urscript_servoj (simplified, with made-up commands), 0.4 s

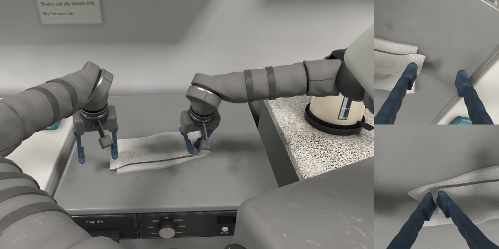R joints 85 18 -99 81 -139 86 -131, 653 -59 877, 34 -4 -94, 10 99 0, 4. L joints 91 33 -101 78 -125 86 -163, 681 214 917, 25 5 -97, 10 99 7, 70. Camera -50 261 1497, 76 -32 -57, -39 -92 0
right: servoj([1.4751, 0.3212, -1.7216, 1.4169, -2.4178, 1.5095, -2.2833])
right: rq_move(248)
left: servoj([1.5820, 0.5684, -1.7546, 1.3586, -2.1775, 1.4975, -2.8469])
left: rq_move(111)

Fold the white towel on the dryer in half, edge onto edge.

right: servoj([1.5416, 0.2858, -1.7357, 1.3543, -2.3371, 1.5916, -2.3859])
right: rq_move(255)
